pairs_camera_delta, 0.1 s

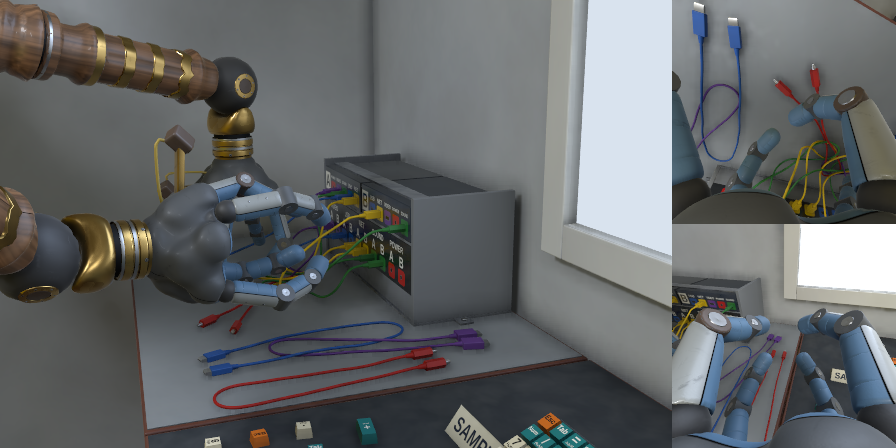R -38 14 798, 85 -6 52, 34 82 -46, 55, tips 0 -37 179, 37 0 179, 0 37 179, -37 0 179. L -146 76 1080, 2 97 23, -99 0 10, 21, tips 0 21 162, 146 0 157, 0 -20 163, -146 0 157. Base. Camera 1209, -3 -97 -23

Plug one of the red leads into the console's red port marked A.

R: position x=+0 y=+0 z=+0 grip=+1 thumb thumb_x=+0 thumb_y=+0 thumb_z=+0 index index_x=+0 index_y=+0 index_z=+0 middle middle_x=+0 middle_y=+0 middle_z=+0 ring ring_x=+1 ring_y=+0 ring_z=+0 | L: position x=-1 y=+8 z=+0 rotation rx=-0.1 ry=+0.5 rz=+0.1 grip=-1 thumb thumb_x=+0 thumb_y=+0 thumb_z=+0 index index_x=+0 index_y=+0 index_z=+0 middle middle_x=+0 middle_y=+0 middle_z=+0 ring ring_x=+0 ring_y=+0 ring_z=+0 | base forward=+0 left=+0 turn_left=+0.0
